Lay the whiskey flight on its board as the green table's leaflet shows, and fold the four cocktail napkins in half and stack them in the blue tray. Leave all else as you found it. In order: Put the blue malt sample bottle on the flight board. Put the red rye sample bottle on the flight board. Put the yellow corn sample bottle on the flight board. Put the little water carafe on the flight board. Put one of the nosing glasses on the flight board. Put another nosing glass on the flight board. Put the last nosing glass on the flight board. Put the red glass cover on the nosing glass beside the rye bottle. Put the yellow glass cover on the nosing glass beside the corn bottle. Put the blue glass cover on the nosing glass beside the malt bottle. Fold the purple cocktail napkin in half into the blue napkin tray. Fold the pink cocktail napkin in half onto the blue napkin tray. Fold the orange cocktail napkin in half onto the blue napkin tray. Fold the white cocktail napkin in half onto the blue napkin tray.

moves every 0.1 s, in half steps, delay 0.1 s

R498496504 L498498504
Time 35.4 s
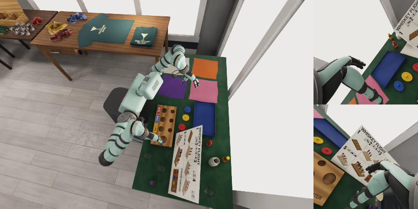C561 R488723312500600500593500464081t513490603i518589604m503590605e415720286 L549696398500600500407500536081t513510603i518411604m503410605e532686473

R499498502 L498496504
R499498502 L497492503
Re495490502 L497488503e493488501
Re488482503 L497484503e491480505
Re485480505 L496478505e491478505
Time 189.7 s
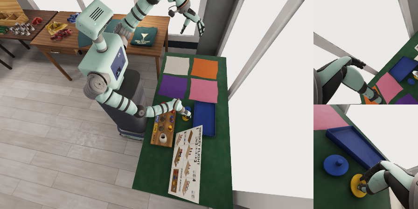C561 R550776375500600500593500464008t513527605i518546606m504547606e463707356 L543617422500600500403500523081t513510603i518411604m503410605e493601491

Rt501511497m500495499
hold
hold
R497496501t501512497i500494498m500495498
R497492501t501513496
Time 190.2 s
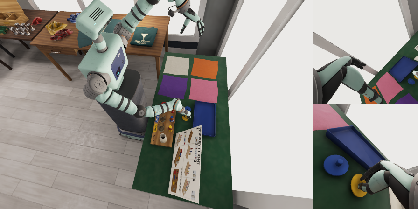C561 R550776375500600500593500464007t513528605i517547605m503547606e463707356 L543617422500600500403500523081t513510603i518411604m503410605e493601491

R496486498
R496480498m501494497
R497478501t500509498i500496499m501495498
R499476502
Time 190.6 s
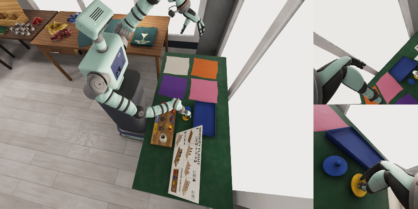C561 R550773375500600500593500464006t513529605i518547605m503548606e462708354 L543617422500600500403500523081t513510603i518411604m503410605e493601491

R497476501i499495498
R497480501t499509497
R498484499
R498488499
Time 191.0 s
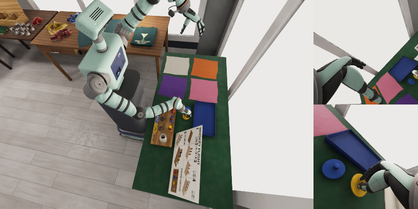C561 R550770375500600500593500464006t513528605i518547605m504548606e462708353 L543617422500600500403500523081t513510603i518411604m503410605e493601491

hold
hold
hold
R498490499
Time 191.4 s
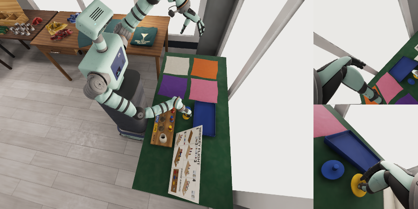C561 R550769375500600500593500464007t513528605i517547605m504548606e462708353 L543617422500600500403500523081t513510603i518411604m503410605e493601491

R498480499
R498464499
R498450499e503490484
R498440499
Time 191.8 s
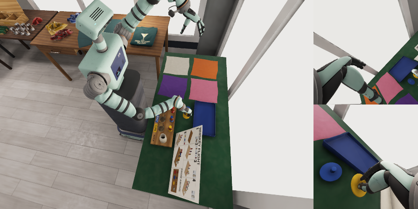C561 R550763375500600500593500464007t513528605i517547605m504548606e462707351 L543617422500600500403500523081t513510603i518411604m503410605e493601491

R498432499
R495426502
R488424502t500511497i500495498m500494497
R474438494t500512496i500494498
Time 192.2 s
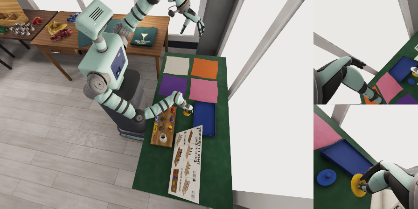C561 R549746375500600500593500464006t513528605i517546605m504548606e461706347 L543617422500600500403500523081t513510603i518411604m503410605e493601491

R459456485t500513496
R441474475e464518463
R431488469497502501500t500512496m500493497e452522458
R427494467
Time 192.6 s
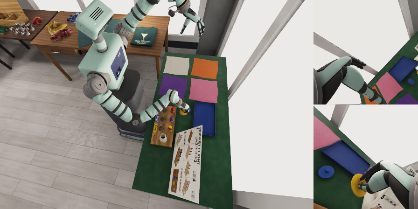C561 R538740369500600499593499463006t513529605i518546605m503548606e453710339 L543617422500600500403500523081t513510603i518411604m503410605e493601491

R427494467497500501500
R427494467
R427494467497500501500
R427494467
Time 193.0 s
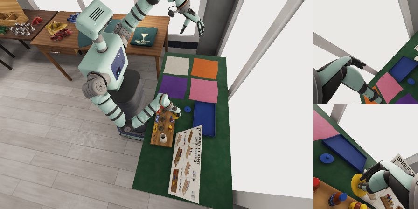C561 R522739362501600498593498464005t513529605i518546605m502548606e440715331 L543617422500600500403500523081t513510603i518411604m503410605e493601491

R427494467e441504464
R427494467497500503500
R427494467
R431496469497502501500
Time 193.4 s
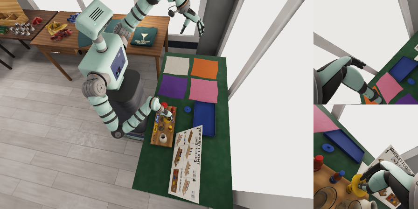C561 R507738354500600496593498464005t513529605i518546605m502548606e426715323 L543617421500600500403500523081t513510603i518411604m503410605e493601491

R438500472
R458506482
R479512493t499510497i499495498
R492512499t498508497i499496498m501494497
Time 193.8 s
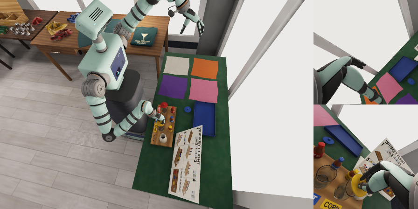C561 R497739350500600496593498463005t513529605i518546605m502548606e416715320 L543617421500600500403500523081t513510603i518411604m503410605e493601491

R498510499
hold
Ri500497499
hold
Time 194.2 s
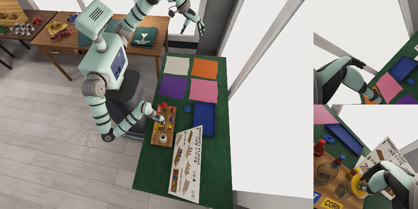C561 R497741349500600495593499463006t512528604i517546605m503547606e415715320 L543617421500600500403500523081t513510603i518411604m503410605e493601491

hold
R498498504
R498502504
R499504502
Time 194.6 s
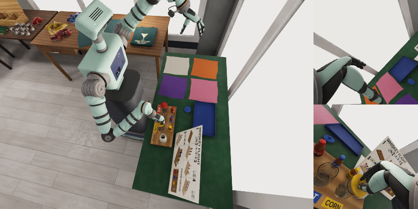C561 R497741350500600496593499463006t512528604i517546605m503548606e415715320 L543617421500600500403500523081t513510603i518411604m503410605e493601491

R501506503
R500506504t500510497i500496498
R498506504
R499506502i500496499
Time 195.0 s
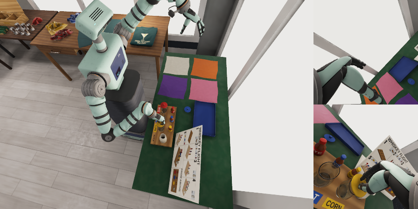C561 R498743350500600496593499463006t512528604i518546604m503548606e415715320 L543617421500600500403500523081t513510603i518411604m503410605e493601491

R499506502m501493497
R497508501t500511497
R497508501i499496498
R499506502
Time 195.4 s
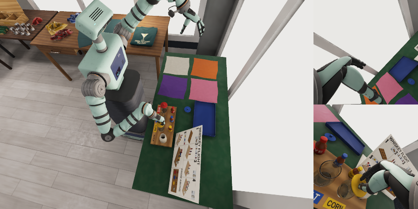C561 R498746350500600495593499463006t512528604i518546605m503548606e414715320 L543617421500600500403500523081t513510603i518411604m503410605e493601491

R499506502
R497504501
R497502501
hold
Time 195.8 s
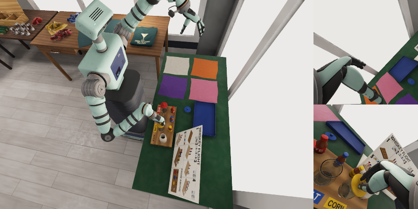C561 R498747350500600495593499463006t512529605i517546604m503548606e414716320 L543617421500600500403500523081t513510603i518411604m503410605e493601491

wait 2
R499498502
R499500502
R497500501
R497500501
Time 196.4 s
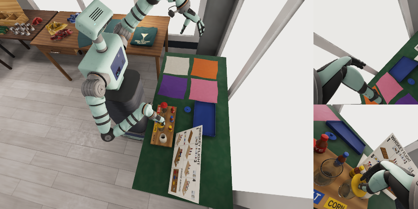C561 R498748350500600495593499463006t512529605i517546604m503548606e413716321 L543617421500600500403500523081t513510603i518411604m503410605e493601491

hold
hold
Rt500508498i500497499m501494497
Rt500503499i500499499m500498499
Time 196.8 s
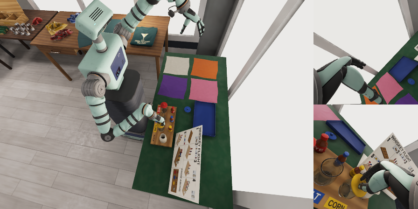C561 R498748350500600495593498463006t512528605i517546604m503548606e413716321 L543617421500600500403500523081t513510603i518411604m503410605e493601491

Rt500499500i500501500m500501500
Rt500499500i500501500m500501500
Rt500498500i500502500m500502500
Rt500498500i500503500m500502500
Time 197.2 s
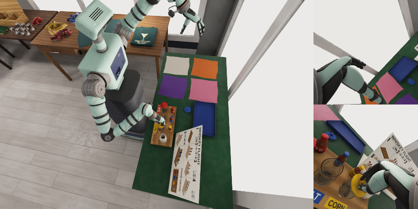C561 R498748350500600495593499463010t512526605i518547605m503549606e413716321 L543617421500600500403500523081t513510603i518411604m503410605e493601491

Rt500495499i500507500m500507499
Rt500491500i500512501m500512499
Rt501493500m500510499
Rm501505500
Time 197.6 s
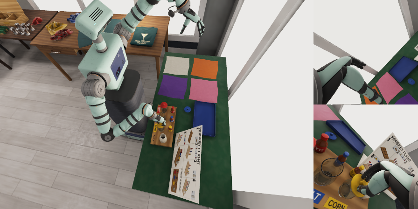C561 R498748350500600495593499463027t512519605i518558605m503560605e413716321 L543617421500600500403500523081t513510603i518411604m503410605e493601491

hold
hold
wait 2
R499492502e504494495
R499486502
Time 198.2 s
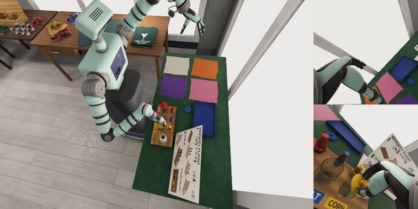C561 R498748350500600496593499463030t513518605i518560605m504561605e414715320 L543617421500600500403500523081t513510603i518411604m503410605e493601491

R497478501
R499470502
R505462504500498500500
R513462510t500499500i500502500m500501500
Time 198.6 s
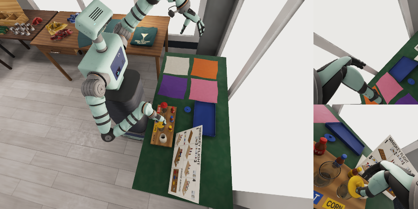C561 R498742350500600496593498464030t513518605i518560605m504561605e416715320 L543617421500600500403500523081t513510603i518411604m503410605e493601491

R536470522502494501500
R560476534504490500500t500498500i500502500m500502500
R570480540504490500500
R571484543504490500500t500499500
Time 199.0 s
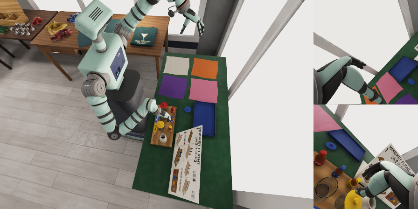C561 R510737357499600498595500469034t513516605i518562605m504562606e429715324 L543617421500600500403500523081t513510603i518411604m503410605e493601491

R567494548503488499500
R563504551503488499500
R563506552501488498500e562486528
R563508552501488498500
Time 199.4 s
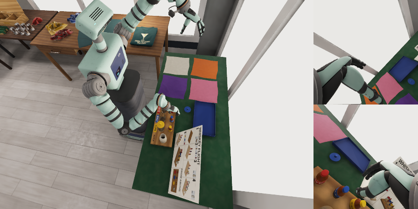C561 R525738368499600499597501478034t512516605i518562605m504563606e443712331 L543617422500600500403500523081t513510603i518411604m503410605e493601491

R563510552501488498500
R562510554501488498500
R562510554501488498500
R563510552501488498500
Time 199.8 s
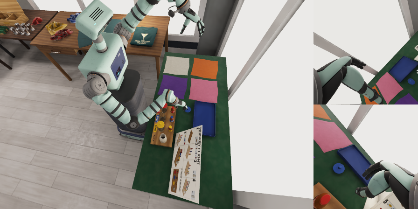C561 R539740380499600499599501487034t512516605i518563605m504563606e456708340 L543617422500600500403500523081t513510603i518411604m503410605e493601491

R564508553501488498500
R563510552501490498500
R554516547501490498500
R545522538501490498500t500501500i500499500m500499500
